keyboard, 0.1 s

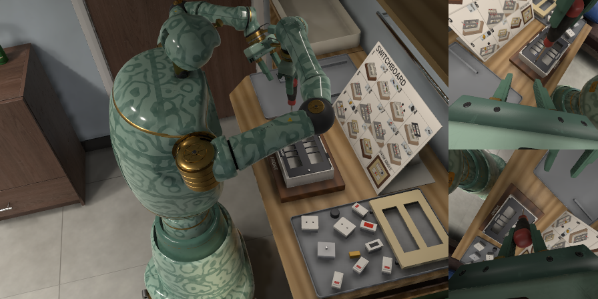R 104 979 1130, 0 100 2, 44 -2 90, 28. L 62 1026 1261, 43 74 -51, -77 0 -64, 44. Base. Camera 1242, -8 74 67, 99 11 0

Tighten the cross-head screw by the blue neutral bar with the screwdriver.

R> f1 s1 x10
